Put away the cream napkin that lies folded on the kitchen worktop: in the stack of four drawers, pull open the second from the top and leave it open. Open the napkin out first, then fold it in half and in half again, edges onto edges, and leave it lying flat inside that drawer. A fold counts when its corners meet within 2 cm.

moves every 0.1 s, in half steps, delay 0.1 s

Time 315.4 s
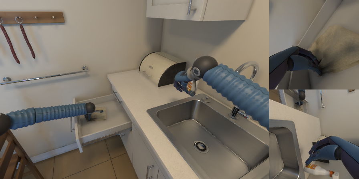C530 R570590404540585535433500574018t515525644i523558642m506558642r489558638e613570260 L401701468480598503540511409019t514474644i523440642m506440642r489440638e336611362

L503502490510500503500t502509500i500498500m500498500
L505502490510500505500
L503502490508500506500t502510499i500497500m500497500r500497500
L503502490508500504500r500498500
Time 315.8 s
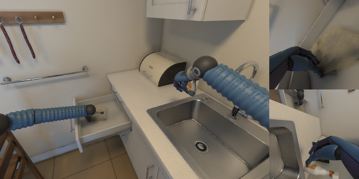C530 R570590404540585535433500574018t515525644i523558642m506558642r489558638e613570260 L401701467477597509540518410027t515480645i523438642m506438642r489437638e336611361

L502502489t502511499i500496500m500496500r500496500
L503504490503500501500t501509499i500498500m500498500r500498500
L500504494t501511499i500496500m500496500r500496500
L499504492t501508499i500498500m500498500r500498500
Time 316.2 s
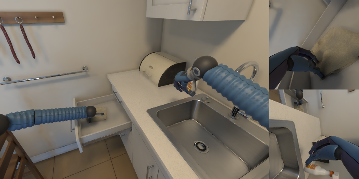C530 R570590404540585535433500574018t515525644i523558642m506558642r489558638e613570260 L402700466476596513540522411038t515486644i523434642m506434642r489433638e335612361

L499504492t501510499i500496500m500495500r500495500
L501504491t501507499m500497500r500497500
Lt501510498i500495500m500495500r500495499
L499504492t502507499m500497500
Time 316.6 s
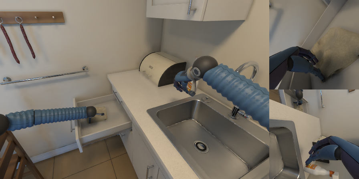C530 R570590404540585535433500574018t515525644i523558642m506558642r489558638e613570260 L402700465476596513540522411049t515493644i523430642m506429642r489428638e335611361

L499504492t502510498i500494500m500495500r500495500
L501504491t502511498i500493500m500493500r500493500e510502503
L501504491t501511498i500493500m500493500r500493500
L502506489
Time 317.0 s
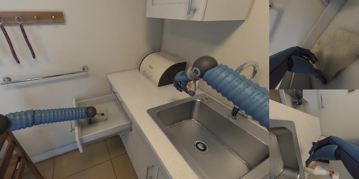C530 R570590404540585535433500574018t515525644i523558642m506558642r489558638e613570260 L403700464476596512540521411062t515500643i523423642m506423642r489422637e335611361

L502506489t501504499
L502506489t502501499
L502504489t502499500
L502504487t502499500
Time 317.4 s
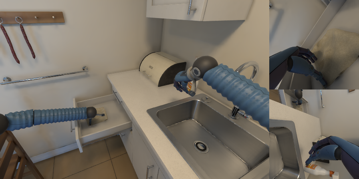C530 R570590404540585535433500574018t515525644i523558642m506558642r489558638e613570260 L403700463476596512540521411071t515505642i523419642m506419642r489418637e334611361

L502504489t502500500
Lt501500500
Lt501500500
Lt501500500
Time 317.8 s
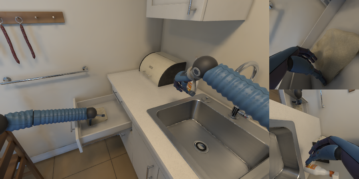C530 R570590404540585535433500574018t515525644i523558642m506558642r489558638e613570260 L404700461476596512540521411067t515501643i523419642m506419642r489418637e334611360

Lt501499500
L499498496
L497484497
L497472499503500501500t501500500
L499462498
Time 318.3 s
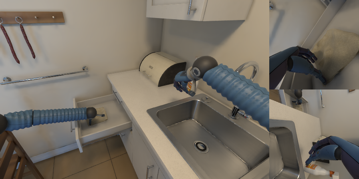C530 R570590405540585535433500574018t515525644i523558642m506558642r489558638e613570260 L404699461475596512540522411066t516499643i523419642m506419642r489418637e333610360

L501460497t499499500e503484503
L502460499500502500500t499500500m500501500
L499460504499506498500t499496501i500504500m500504500r500504500
L496462508499510496500t500493501i500507500m500508500r500507500
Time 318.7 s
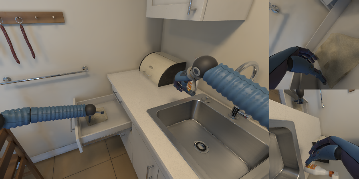C530 R570589404540585535433500574018t515525644i523558642m506558642r489558638e613570260 L404691461476596513539522410065t515499643i523419642m506419642r489418637e332607360

L493460517500516494500t500490501i500510500m500510500r500510500
L491460524499524490500t500489501i500510500m500505500r500510500
L489462529496528489500t500496500i500505500m500505500r500505500
L486462532496530489500t500496500i500504500m500504500r500504500e478484491
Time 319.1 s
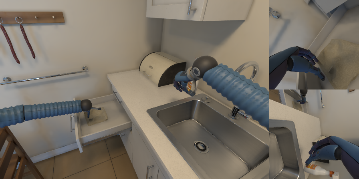C530 R570590404540585535433500574018t515525644i523558642m506558642r489558638e613570260 L403684466483597515527519406043t515487644i523430642m506429642r489430637e327604358

L488466532495532487500t500494500i500505500m500507500r500505500
L483470531495532487500t500490500i500509500m500509500r500508500
L478478529495532487500t500489500i500510500m500510500r500510500
L474484530496532489500t500498500i500501499m500501499r500507500
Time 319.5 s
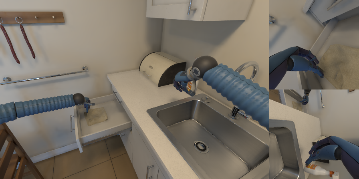C530 R570590404540585535433500574018t515525644i523558642m506558642r489558638e613570260 L400678473494599513506514401026t515479644i523438642m506438643r489437637e320601355

L474490528496532489500t500493500i499504499m500503499r500506500
L473494526495532487500t500498500i500503500m500503500r500501500
L470498525495530487500t500496500i500503501r500502500
L469498526496530489500i500499500m500499500e508506506
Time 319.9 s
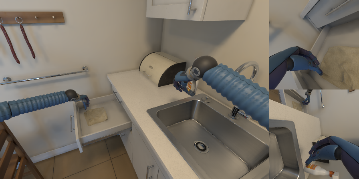C530 R570590405540585535433500574018t515525644i523558642m506558642r489558638e613570260 L395677479506599510484511402015t515473644i523443642m506443642r489443637e317601353

L469498526494532489500t500493500i499502499m500501499r500501500
L469496526494532489500t500499500i500502500m500502500
L470500525496530489500t500498500i500502500m500502500
L474500524496530489500t500493500i500504499m500503500
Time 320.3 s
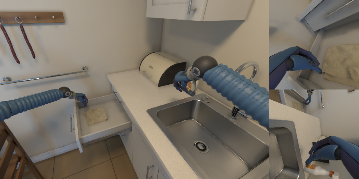C530 R570590404540585535433500574018t515525644i523558642m506558642r489558638e613570260 L389678485515599503463509408010t515470644i523445642m506444642r489444637e317603353

L479500520497524491500t500502499i500500501m500501500
L485498512498518494500t500504500i500499501
L493496504499510496500
Lm500499500
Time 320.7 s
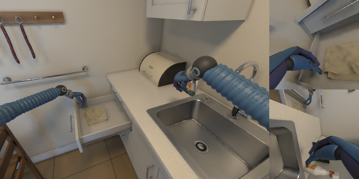C530 R570590405540585535433500574018t515525644i523558642m506558642r489558638e613570260 L385678489521598498449509414011t515471644i523445642m506446642r489444637e322610355

L499494498
L499494498
hold
hold
hold
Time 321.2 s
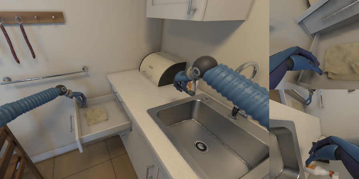C530 R570590404540585535433500574018t515525644i523558642m506558642r489558638e613570260 L385678489522598497449509415013t515472645i523445642m506445642r489444637e323610355

L503492497
hold
hold
hold
L505496490501496502500t500503500i500498500m500497500r500497500
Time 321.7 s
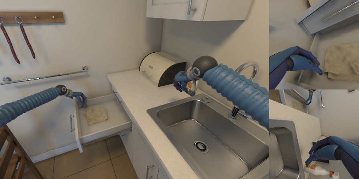C530 R570590404540585535433500574018t515525644i523558642m506558642r489558638e613570260 L385678489522598497449509415013t515472645i523445642m506445642r489444637e323610355

L511498483500490506500t500506500i500494500m500494500r500494500
L519500475499480509500t500508500i500492500m500492500r500492500e492472501
L527502468498474511500
L527500463498470513500
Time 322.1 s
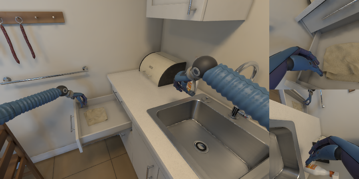C530 R570590405540585535433500574018t515525644i523558642m506558642r489558638e613570260 L387679486518598498455507411023t515477645i523439642m506439642r489439637e320607354

L529504461498468513500
L531504460498468513500t500501500
L531504460498468513500
L531502462498468513500
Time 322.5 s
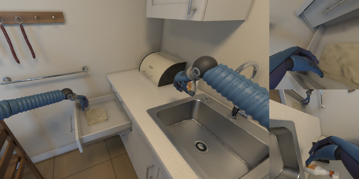C530 R570590404540585535433500574018t515525644i523558642m506558642r489558638e613570260 L392681478509600500476502403029t515480645i523436642m506436642r489436637e318599353

L531504462498468513500e527488518
L531504462498468513500
L529504462498466513500
L528506465498466513500
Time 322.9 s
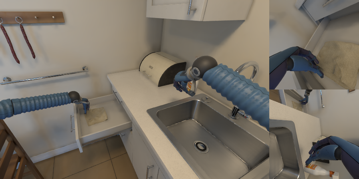C530 R570590404540585535433500574018t515525644i523558642m506558642r489558638e613570260 L398683471500600500499500400030t515481645i523436642m506436642r489436637e320596355

L528510465496468514500
L526516466496470514500
L521524469498474513500e548506524
L517532475499478511500
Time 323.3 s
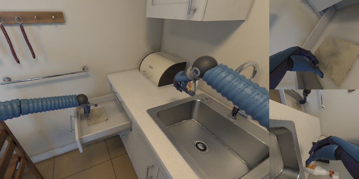C530 R570590404540585535433500574018t515525644i523558642m506558642r489558638e613570260 L403685464490600497523500403030t515481645i523436642m506436642r489436637e327596359

L510534480498482507500
L505536484498486507500
L504534488500488506500
L506526492499492504500
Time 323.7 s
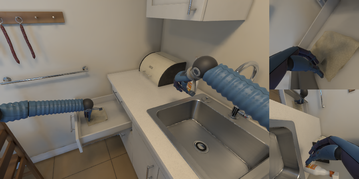C530 R570590404540585535433500574018t515525644i523558642m506558642r489558638e613570260 L405693459485599495536501407030t515481645i523436642m506436642r489436637e333598361

L501516496
L499510496500498500500
L501510496
L501510497
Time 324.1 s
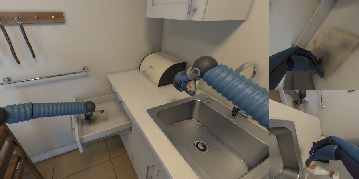C530 R570590404540585535433500574018t515525644i523558642m506558642r489558638e613570260 L405698458483598494540501408030t515481645i523436642m506436642r489436637e335601362

L500508500e517506507
L499504498
hold
L501496497
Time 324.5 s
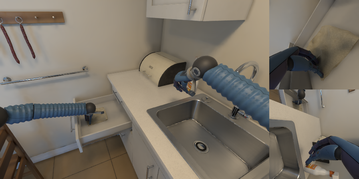C530 R570590405540585535433500574018t515525644i523558642m506558642r489558638e613570260 L405701458483598494540501408030t515481645i523436642m506436642r489436637e336601363

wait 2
L500498500
L501502502
L503504501
L502504499
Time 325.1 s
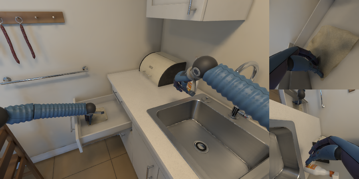C530 R570590404540585535433500574018t515525644i523558642m506558642r489558638e613570260 L405702459483598494540501408030t515481645i523436642m506436642r489436637e337602363

hold
Lt501499500i501499500
hold
hold
Lt502499500
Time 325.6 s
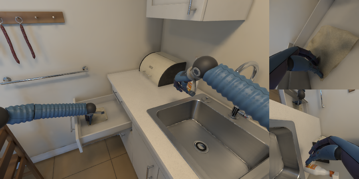C530 R570590404540585535433500574018t515525644i523558642m506558642r489558638e613570260 L406702459483598494540501408030t514481644i523437642m506436642r489436637e337602363

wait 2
L499502498499500498500
L499502498497500499500t503499500i500498501
L498502501495500498500t501499500i500499500r500503500
Lt501495501i500501500m500501500r500505500
L499502498497500499500t500491500i500504499m500502499r500505500
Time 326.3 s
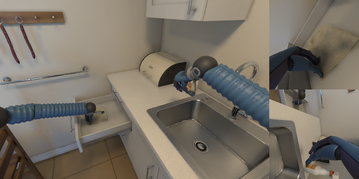C530 R570590404540585535433500574018t515525644i523558642m506558642r489558638e613570260 L406702459485598492540499408029t515480644i523437642m506436642r489436637e337602363

L499502498496500499500t501488500i499505499m500503499
hold
L497500499497500499500t501491500i500504500m500504500r500503500
L497500499497500499500t501492500i500504500m500504500r500504500
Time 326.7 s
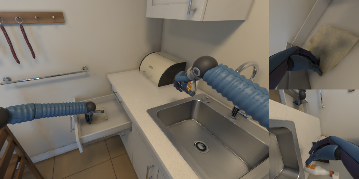C530 R570590404540585535433500574018t515525644i523558642m506558642r489558638e613570260 L406702459485598489540496409017t514473644i522442640m506439641r489441637e338603363

L497502499497500499500t501492500i500504500m500504500r500504500
L497502499497500499500t501492500i500504500m500504500r500504500
L497502499497500497500t501492500i500504500m500504500r500504500
Li500504500m500504500r500504500
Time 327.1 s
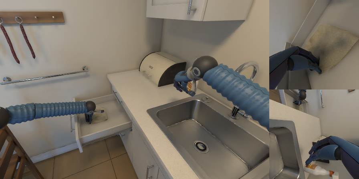C530 R570590404540585535433500574018t515525644i523558642m506558642r489558638e613570260 L406702459486598487540493409007t514467644i522446640m506444641r489446637e338603363

L497504499497500499500t501493500i500503500m500503500r500503500
Lt502492499i500503499m500503499r500502500
L497502499498500501500m500503499r500502500
hold
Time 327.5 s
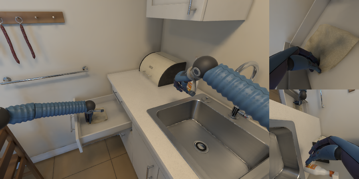C530 R570590404540585535433500574018t515525644i523558642m506558642r489558638e613570260 L406702459488598485540491409003t514466644i522449641m506447641r489450637e338603363

Lt501491499i499504499m500503499r500502500
L499502496i499504500
Lm500504500
Lt502490499r500501500
Li500504499m500504499r500502500
Li500505499m500504498
Lt502489499
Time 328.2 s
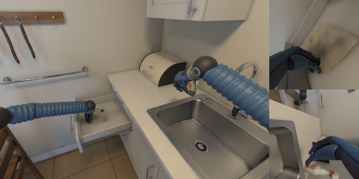C530 R570590404540585535433500574018t515525644i523558642m506558642r489558638e613570260 L406702459488598485540491409001t514465643i523451641m506448642r489454637e338603363

hold
Lr500501500
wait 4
L499496498
L497488499
L498482501m500505498
L497478503503500501500i499506498
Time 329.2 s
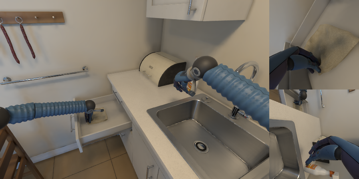C530 R570590405540585535433500574018t515525644i523558642m506558642r489558638e613570260 L405701459487598485540491409000t514464643i523450642m506449642r489455637e338603363

L498476505506500504500t501489499
L498478505509500508500r500501500
L498482507514500510500i498506498
L497484510517500513500
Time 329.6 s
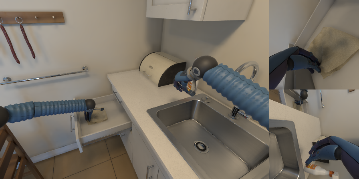C530 R570589404540585535433500574018t515525644i523558642m506558642r489558638e613570260 L405697461484598489540497409000t514464643i524451642m507449642r489456637e337601363

L496484512518500515500
L495484510517500513500e522494509
L496486508515500512500
L498486507511500509500
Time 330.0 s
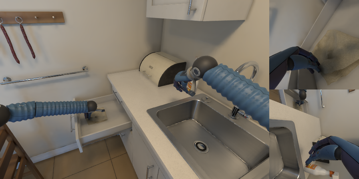C530 R570590405540585535433500574018t515525644i523558642m506558642r489558638e613570260 L403695464475597502540512409000t514464643i523451642m507449642r489456637e339600364

L501494502506500506500
hold
hold
L499496498
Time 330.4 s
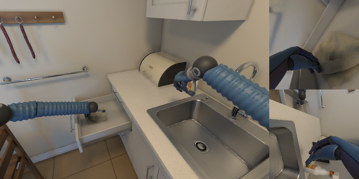C530 R570590404540585535433500574018t515525644i523558642m506558642r489558638e613570260 L403694465471596505539517410000t514464643i523451642m507449642r489456637e340599364

hold
hold
L499496498
L497496499
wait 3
L499502498498500494500
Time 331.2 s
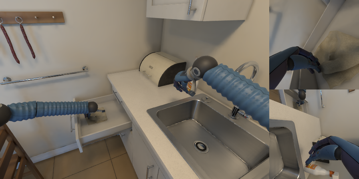C530 R570590404540585535433500574018t515525644i523558642m506558642r489558638e613570260 L402694466471596505539517410000t514464643i523451642m507449642r489456637e340599364

L496508499494500489500
L491512499489500487500
L492512501488500485500
L492512501492500488500
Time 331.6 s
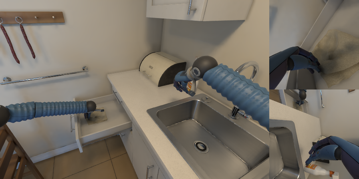C530 R570590404540585535433500574018t515525644i523558642m506558642r489558638e613570260 L402697465478598500540509409000t514464643i523451642m507449642r489456637e338600364

L495512498496500493500
L499508496497502497500
L501508496
L501506497
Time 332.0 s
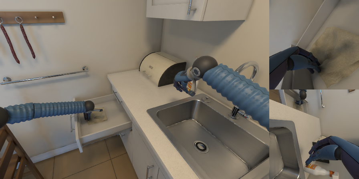C530 R570590404540585535433500574018t515525644i523558642m506558642r489558638e613570260 L401700465483598496540504408000t514464643i523451642m507449642r489456637e337602363

L501506497
L502502495499498498500t501493500i499504498m499503499r500498500
L502498493497500497500t501498500i500501499m499502499r500495500
L502496493495500498500t501506501i500496500m500497500r500490500
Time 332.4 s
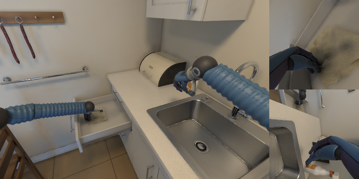C530 R570590404540585535433500574018t515525644i523558642m506558642r489558638e613570260 L402701465484599496541503409000t514464643i523450642m506449642r489455637e337603363

L502496493493500498500t501504500i500499500m500501500r500494500
L504496492t500507501i500496500m500497500r500494500
L504496492t500505500i500498500m500499500r500498500
L503496490t500508500i500494500m500495500r500495500
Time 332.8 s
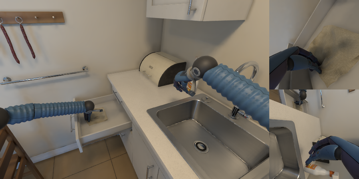C530 R570590404540585535433500574018t515525644i523558642m506558642r489558638e613570260 L402701463485599492540499409008t515470644i523447642m506447642r489446637e337603363

L503496490t500505500i500497500m500498500r500498500
L503496490t500508500i500494500m500495500r500496500e507498502
L503496490t500504500m500498500r500498500
L504496492t500506500i500493500m500495500r500495500
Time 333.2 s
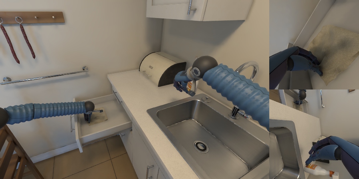C530 R570590404540585535433500574018t515525644i523558642m506558642r489558638e613570260 L403701462485599492540499408020t515477644i523442642m506443642r489442637e336603363

L502496495502500499500t500506500i500491500m500493500r500493500
L502496495t500508500i499489500m500492500r500492500
Lt500507500
L499488498i500495500
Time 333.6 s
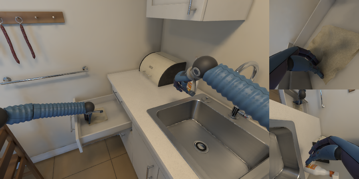C530 R570590404540585535433500574018t515525644i523558642m506558642r489558638e613570260 L403701461485599493540500408036t515484644i522431642m506435642r489434637e336602362

L500480500t500501500i500496500m500501500r500501500
L500470500t500493501i500502500m500502500r500504500
L498464501501500502500t501488501i500506499m500503499
L492458507504500507500t500500499i501500501m500499500r500498500
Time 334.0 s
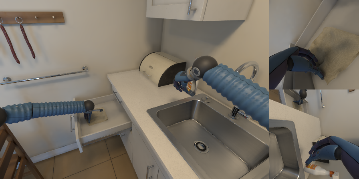C530 R570590405540585535433500574018t515525644i523558642m506558642r489558638e613570260 L403698461485599493540500408036t515483645i522428642m506435642r489436637e335601362

L487456513508500512500t500503499i501501500e513484506
L479458518512498515500i500503500e515482507
L472460524512498517500
L470470525510498516500i500503500
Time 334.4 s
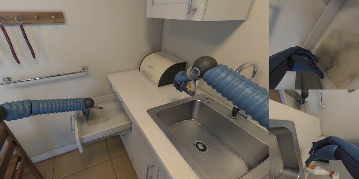C530 R570590404540585535433500574018t515525644i523558642m506558642r489558638e613570260 L399690465477597499541509409035t515483644i523432642m506434642r489433637e335597363

L476480523506500513500
L487490513
L497494503501500504500
hold
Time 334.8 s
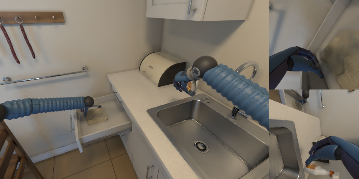C530 R570590405540585535433500574018t515525644i523558642m506558642r489558638e613570260 L394687470470595503540515410034t515483644i523434642m506434642r489433637e337596363

hold
hold
L495498510504500505500t500502500i500498500m500498500r500499500
L491502522508498510500t500506500i500495501m500495500r500495500
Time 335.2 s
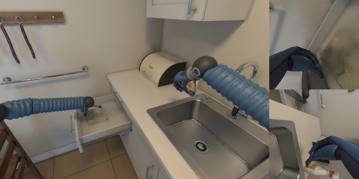C530 R570590404540585535433500574018t515525644i523558642m506558642r489558638e613570260 L394686470469595503540516410034t515483644i523434642m506434642r489433637e337596363

L488504534511498513500t500509499i500492500m500492500r500492500
L484504539514498516500t500510499i500490500m500490500r500490500
L483506542515496518500t500510499i500490500m500490500r500490500e557516518
L483506542515496518500
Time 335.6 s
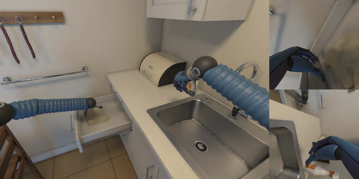C530 R570590405540585535433500574018t515525644i523558642m506558642r489558638e613570260 L391688478459591510539527412054t515493644i523424642m506424642r489423637e343598365

L487508536512498517500
L488514527511498513500
L491518518
L494518508503500503500
